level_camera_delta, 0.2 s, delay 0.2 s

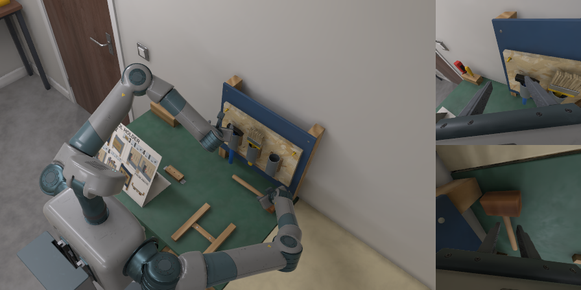R 311 1550 948, -14 83 54, -83 20 -52, 43. L 78 1187 1071, 15 57 80, 98 0 -19, 86. Base. Camera 2423, 4 78 63, 100 -6 0

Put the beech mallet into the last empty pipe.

R496528518500500500500 B500500500
